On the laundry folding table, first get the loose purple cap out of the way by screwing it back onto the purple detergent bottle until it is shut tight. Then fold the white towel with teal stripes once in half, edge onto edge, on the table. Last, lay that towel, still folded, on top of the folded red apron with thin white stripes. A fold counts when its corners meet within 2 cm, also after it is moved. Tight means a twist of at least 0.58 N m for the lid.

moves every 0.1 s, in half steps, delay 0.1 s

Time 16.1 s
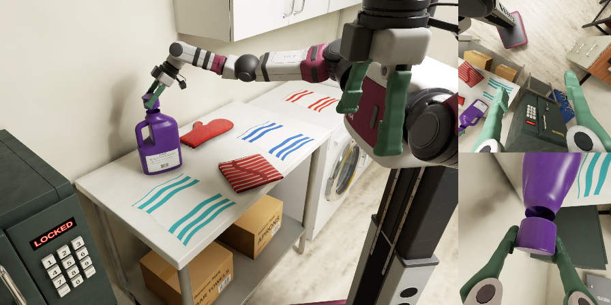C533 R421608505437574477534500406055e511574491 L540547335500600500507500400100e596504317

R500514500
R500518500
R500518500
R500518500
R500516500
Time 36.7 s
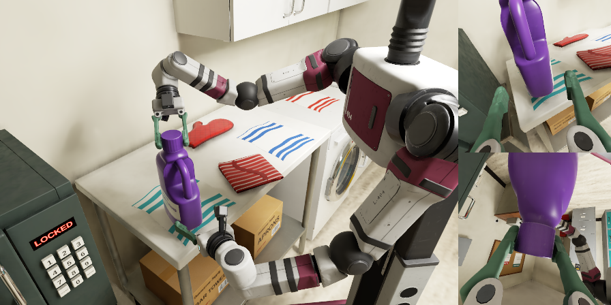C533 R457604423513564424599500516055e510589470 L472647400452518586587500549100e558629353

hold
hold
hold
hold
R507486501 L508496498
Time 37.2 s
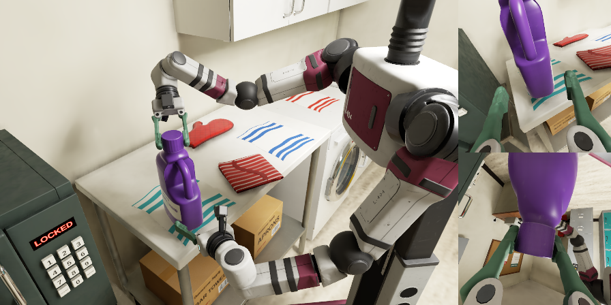C533 R457604423514564425598500518055e510588469 L472647400452518586587500549100e558629353

R512484500 L511494499
L511494499
hold
hold
hold
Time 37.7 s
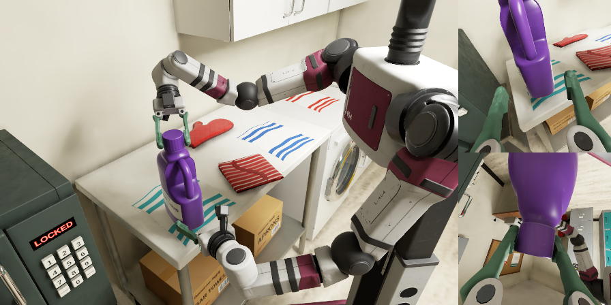C533 R458603423514564425598500518055e510589470 L472647400452518586587500549100e559629353

L501500506
L497502515
L492504527
L490506535
L488504536
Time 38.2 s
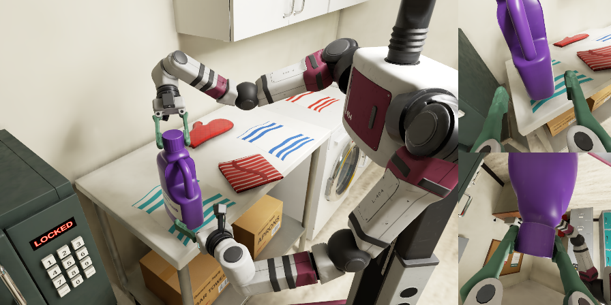C533 R458603423514564425598500518055e510589470 L471648403452517586587500549100e556629355

L488502532
L489500529
R507488501 L490496526
L490496526
L490496526
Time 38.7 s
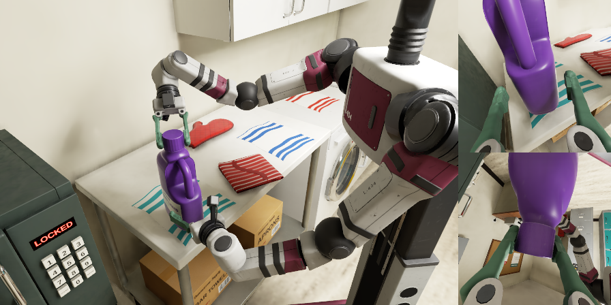C533 R458603423514564425598500518055e510589470 L466649412452517586587500549100e551626361

L491496528
L491496525
L495496519
L498498513
L501496506
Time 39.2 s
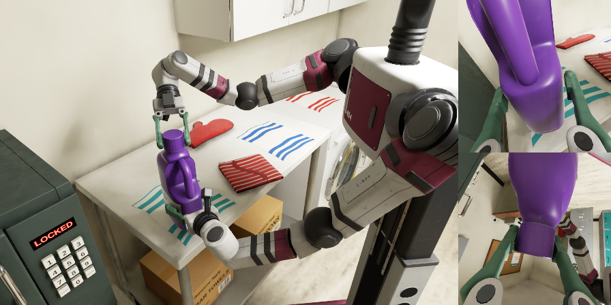C533 R458603423514564425598500518055e510589470 L462649419452517586587500549100e546622365

hold
hold
L506496499500500500475
hold
hold
hold
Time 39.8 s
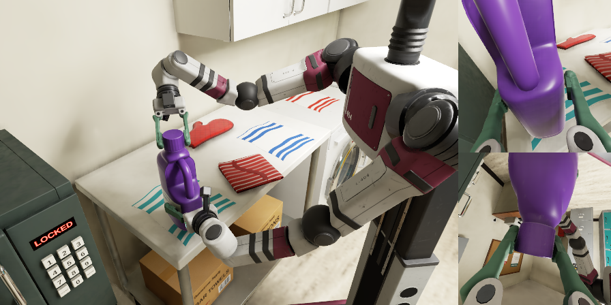C533 R458603423514564425598500518055e510589470 L461649420452518586587500549100e545622366

hold
hold
hold
hold
hold
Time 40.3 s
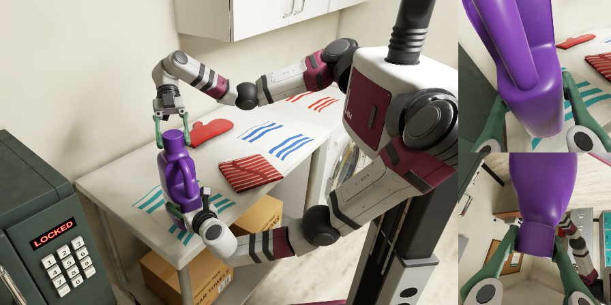C533 R458603423514564425598500518055e510589470 L461649420452518586587500549089e545622365

hold
R505488502500506500500
R505488502500514500500
R505488502500522500500
R505488502500526500500
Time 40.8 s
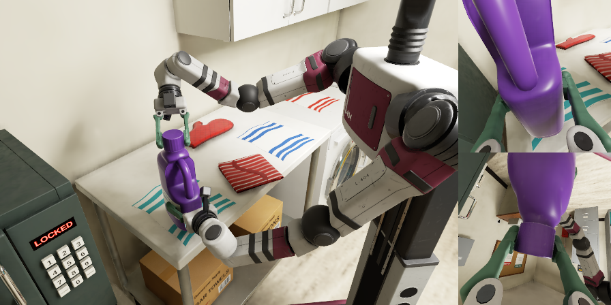C533 R458603423508564424599500511055e511591471 L461649420452518586587500549087e545621365

R504488503500528500500
R504488503500528500500 L506498499
R505488502500528500500
R504488500500528500500
R504488500500528500500
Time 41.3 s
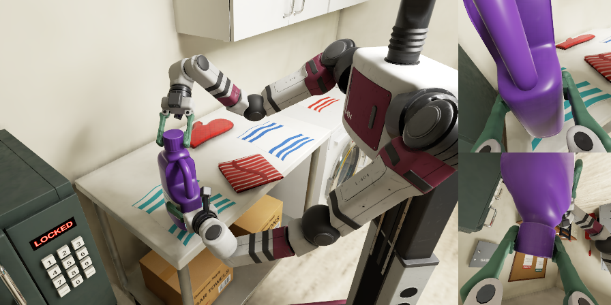C533 R457603423488564424599500484055e516600473 L461649420452517586588500548087e545621365

R505488502500528500500
R504488503500528500500
R504488503500528500500
R505488502500528500500
R505488502500530500500
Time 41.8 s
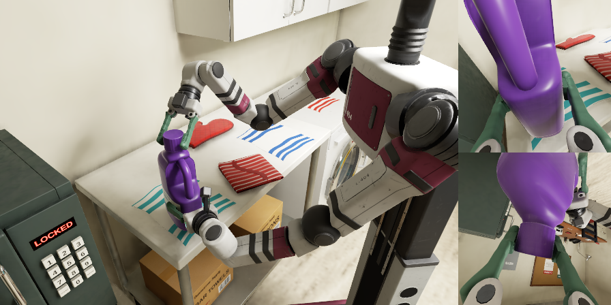C533 R456603423469565430591500459055e521607470 L461649420452517586588500548087e545621365

R505488502500530500500
R505488502498528501500
R505488502498522501500
R505488502498516501500
R505488502498514501500
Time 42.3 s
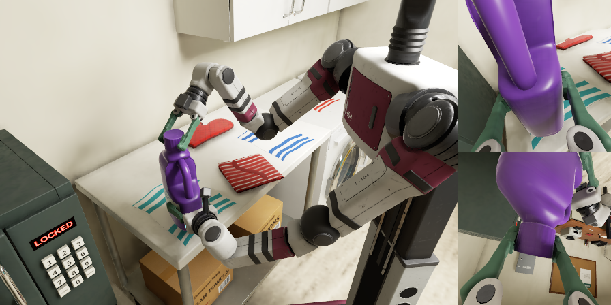C533 R456603423455565439580500440055e524612462 L462649420454517587588500547086e544621365

R505488502498514501500
R508488502500500500500 L506496499500500500500
hold
hold
hold
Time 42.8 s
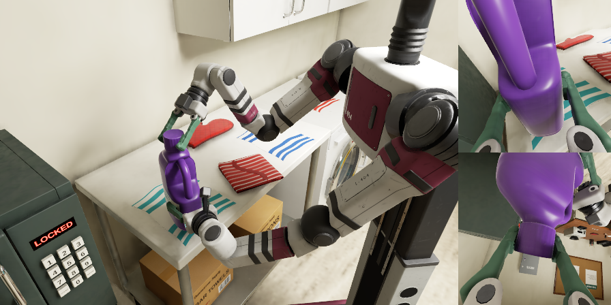C533 R456603424453565440578499437055e525612461 L462649420453517587588500547086e544621365

hold
L506496499500502500514
hold
hold
hold
hold
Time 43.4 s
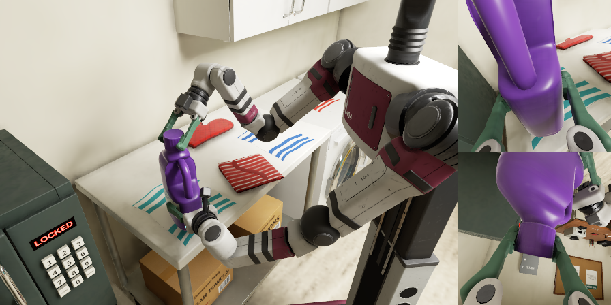C533 R456603424453565440578499437055e525612461 L462649420453517587588500547086e544621365

L504496500501500502500
hold
L509496495
R509490500 L514496488
L519496478
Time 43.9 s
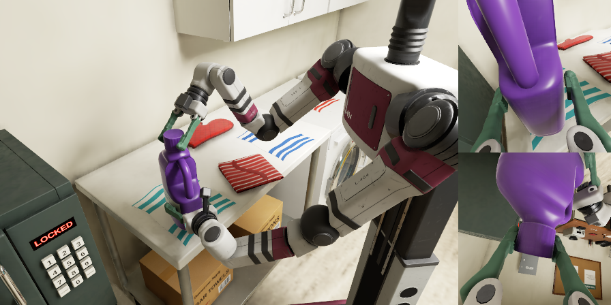C533 R456603424453565440579499438055e525612461 L462649420454517587588500547100e544621365

L526496465
L531496453
L534498446
L536496438
L541494431
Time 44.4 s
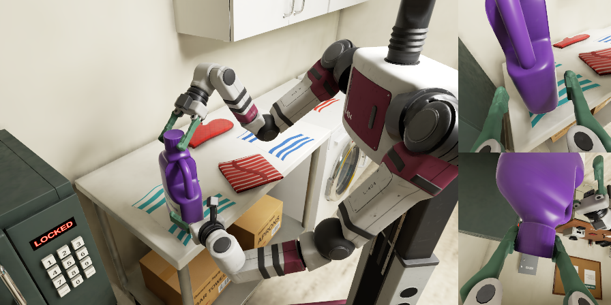C533 R456603424453565440579499438055e525612461 L467649409453517587588500547100e552626359

R506488506501502502500 L542488424
R502488512501504502500 L542480419
R495488524501510502500 L539470418
R488488536501516502500 L535462419
R480488550501522502500 L532458418
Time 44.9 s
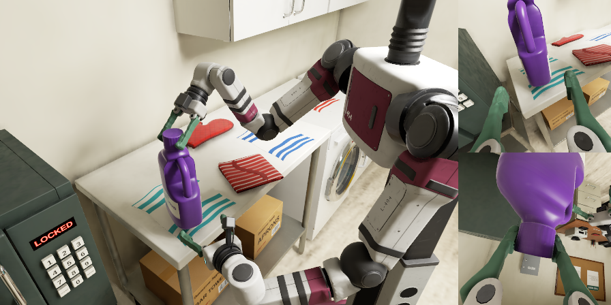C533 R454603426451565442576500435055e525612463 L477645388453517587588500547100e562630345

R474488563501526502500 L531458416
R469488568502530503500 L532458418
R469488570502532503500 L531460421
R470486570501534502500 L527466434
R471486567501534502500 L520476454
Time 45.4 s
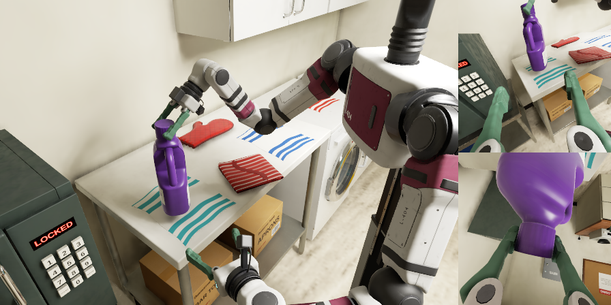C533 R446603441439565454560501420055e524611471 L484636367454518587588500547100e569626327

R473486566499534503500 L513484474
R474486568499536503500
R475486567501536502500
R479486565501536502500
R481484564501534502500
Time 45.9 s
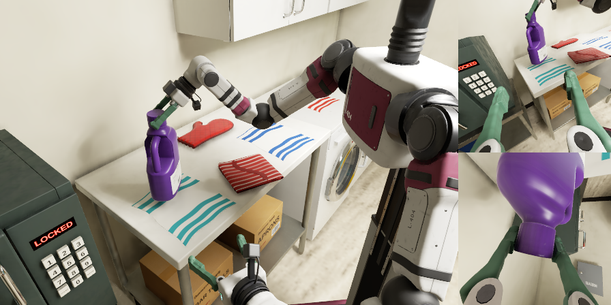C533 R435604461427565479528500404055e523608475 L486632359454517587588500547100e571624322

R484484562501534502500
R486482561501534502500
R486484561501534502500
R488484560501536502500
R489484559501536502500
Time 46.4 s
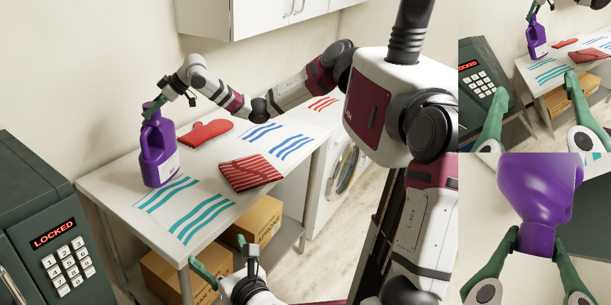C533 R428604479424565503496500400055e520604477 L486632359454517587588500547100e571624322

R493484557501534502500
R495482556501534502500
R496482558501534502500
R497482557502534503500
R499482556504534503500
